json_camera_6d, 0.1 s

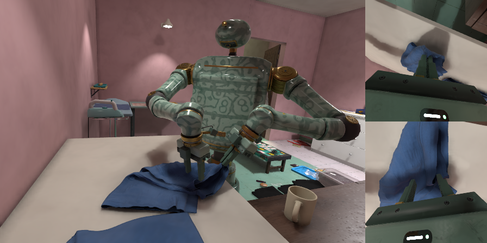R 42 179 657, 9 93 36, 66 22 -72, 53. L 158 150 704, -57 79 24, 30 47 -83, 3. Base. Camera 1227, 7 -97 -22
{"right": {"position": [0.042, 0.179, 0.657], "rotation": [0.746, -0.301, 0.593, 0.660, 0.220, -0.718], "gripper": 0.053}, "left": {"position": [0.158, 0.150, 0.704], "rotation": [0.768, 0.399, 0.501, 0.298, 0.470, -0.831], "gripper": 0.003}, "base": [0.000, 0.000, 0.000]}

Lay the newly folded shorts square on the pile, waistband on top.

{"right": {"position": [0.042, 0.191, 0.660], "rotation": [0.748, -0.301, 0.591, 0.658, 0.221, -0.720], "gripper": 0.053}, "left": {"position": [0.158, 0.150, 0.704], "rotation": [0.768, 0.399, 0.501, 0.298, 0.470, -0.831], "gripper": 0.006}, "base": [0.000, 0.000, 0.000]}
